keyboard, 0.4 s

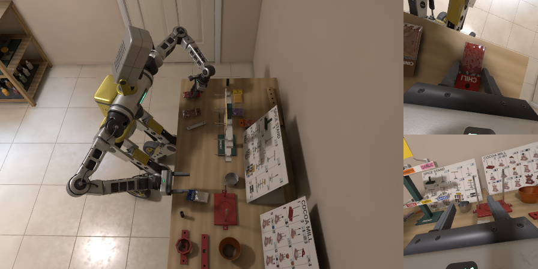R -116 1252 541, 100 0 -1, -1 0 -100, 72. L -107 1381 1209, -50 86 -4, -8 0 100, 51. Base. Camera 1402, -3 84 54, 100 4 0

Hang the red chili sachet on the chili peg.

L> d8 r43 s17 l5 x4
